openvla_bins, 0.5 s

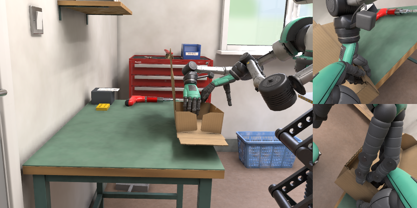R 173 47 1360, -3 97 23, 7 23 -97, 7, tips 17 36 123, 21 58 125, 4 58 124, -13 55 121, -28 57 110. L 271 -12 1340, -11 96 25, 96 17 -21, 96, tips 15 13 123, 21 -101 126, 6 -108 125, -13 -106 121, -27 -101 104. Base. Camera 1152, 2 -97 -22

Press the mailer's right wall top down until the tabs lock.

128 128 128 128 128 128 0 128 128 128 128 128 128 128 128 128 128 127 128 128 128 128 129 129 128 128 128 128 238 128 128 128 128 128 128 127 131 128 128 128 128 128 128 128 128 128 128
